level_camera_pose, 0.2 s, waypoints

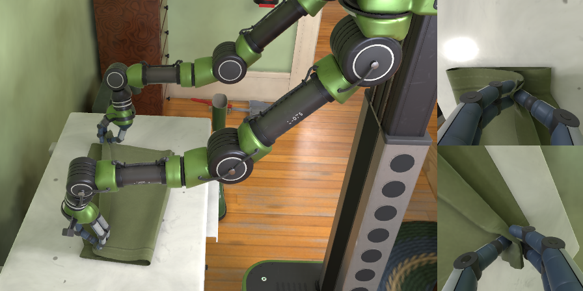R -326 1034 1350, -47 88 6, -78 -44 45, 0, tips 0 -5 145, 12 7 147, -12 8 148. L -270 1038 913, 34 94 -4, -89 33 30, 0, tips 0 13 143, 12 -2 146, -12 0 145. Base. Camera 1929, 2 61 79, 100 -4 0
R418759587453588506422456545000t500500500i500500500m500500500 L433760478534594496411533530000t500500500i500500500m500500500 B500500500

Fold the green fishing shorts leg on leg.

R418759588453588506423455545020t500482500i500516499m500514499 L432760478532595496410531530021t500510502i500480500m500479501
